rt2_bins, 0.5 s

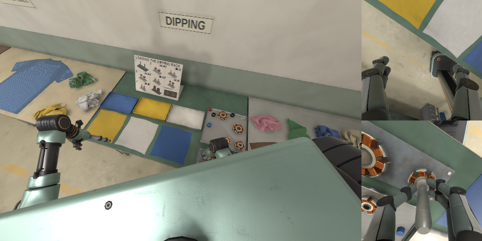R 247 -236 65, 0 0 -100, -1 100 0, 17, tips 0 -18 145, 12 17 146, -12 16 146. L 430 402 233, 0 0 -100, 0 -100 0, 126, tips 0 75 145, 12 -74 147, -12 -74 147. Base. Camera 115 -14 873, 47 -11 -88, -23 -97 0

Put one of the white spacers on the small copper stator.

0 128 128 128 128 128 128 201 128 116 131 128 139 130 128 138 130 128 128 128 128 128 128 0 128 128 128 128 128 128 128 128 128 128 128 128
